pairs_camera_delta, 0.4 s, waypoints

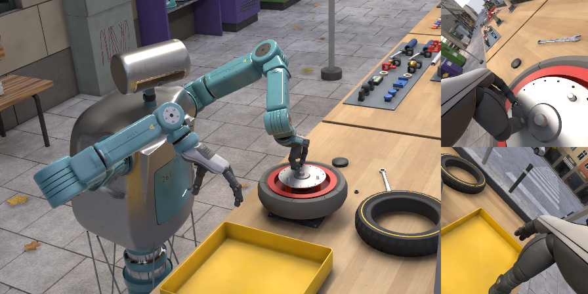R -9 116 1484, 8 89 44, 89 14 -43, 96, tips 15 -12 123, 21 106 124, 4 106 125. L 240 64 1882, 7 90 44, -49 41 -77, 2, tips 18 -34 106, 19 -58 108, 7 -45 63. Base. Camera 1020, -8 -90 -44

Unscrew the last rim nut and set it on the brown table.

R: position x=+0 y=+0 z=+0 rotation rx=+0.0 ry=+0.1 rz=+0.0 thumb thumb_x=+0 thumb_y=+0 thumb_z=+0 index index_x=+0 index_y=+0 index_z=+0 | L: position x=+1 y=-1 z=+0 rotation rx=+2.0 ry=+23.1 rz=+11.3 grip=+4 thumb thumb_x=+0 thumb_y=+3 thumb_z=+0 index index_x=+0 index_y=-3 index_z=+1 middle middle_x=+0 middle_y=+0 middle_z=+0 | base forward=+0 left=+0 turn_left=+0.0
